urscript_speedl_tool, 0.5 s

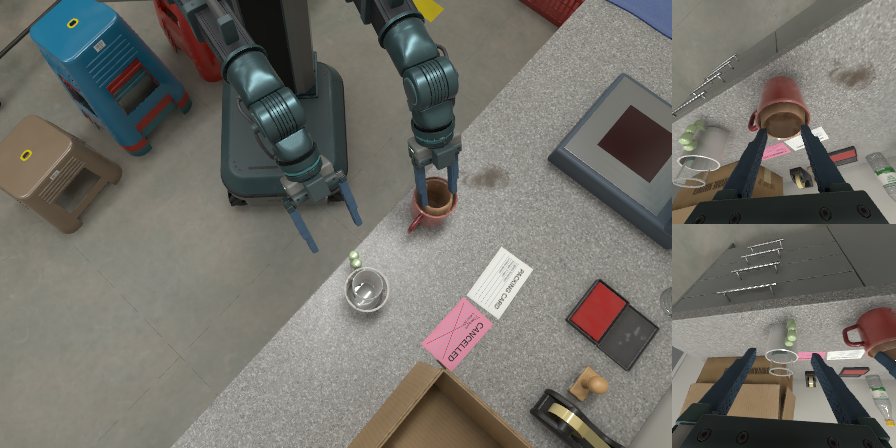R -9 807 215, 34 77 -54, 85 0 53, 80. L 184 834 298, 20 89 -41, 92 -3 40, 49. Camera 947, -1 96 27, 100 1 0

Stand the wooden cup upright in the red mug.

speedl(in_tool([0.000, -0.001, 0.002, 0.00, 0.00, 0.00]), a=5) # right
rq_move(0) # right
speedl(in_tool([-0.005, 0.000, -0.007, 0.04, -0.08, -0.02]), a=5) # left
rq_move(100) # left
